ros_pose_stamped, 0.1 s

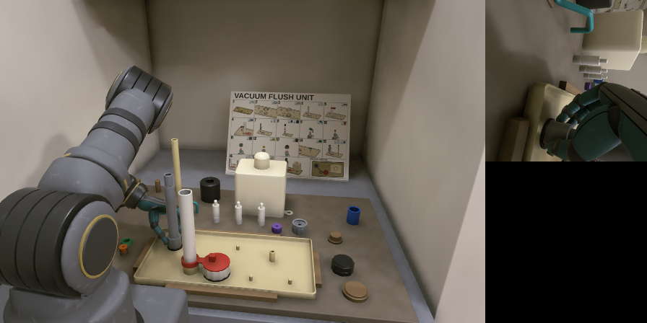R 442 18 43, -49 -44 -75, 66 -75 0, 22, tips 10 20 104, 18 54 104, 2 57 105. Base. Camera -222 -237 541, 91 12 -40, 13 -99 0
pose: {position: {x: 0.4424, y: 0.0179, z: 0.0433}, orientation: {x: 0.875, y: 0.332, z: -0.329, w: 0.126}}
gripper: {position: 0.0223}
thumb: {thumb_x: 0.0096, thumb_y: 0.0204, thumb_z: 0.1042}
index: {index_x: 0.0177, index_y: 0.0537, index_z: 0.1041}
middle: {middle_x: 0.0021, middle_y: 0.0569, middle_z: 0.1047}
base: {forward: 0.0000, left: 0.0000, turn_left: 0.000}

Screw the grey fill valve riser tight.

pose: {position: {x: 0.4404, y: 0.0169, z: 0.0437}, orientation: {x: 0.888, y: 0.292, z: -0.337, w: 0.109}}
gripper: {position: 0.0074}
thumb: {thumb_x: 0.0192, thumb_y: 0.0644, thumb_z: 0.0791}
index: {index_x: 0.0168, index_y: 0.0280, index_z: 0.0916}
middle: {middle_x: 0.0039, middle_y: 0.0402, middle_z: 0.0979}
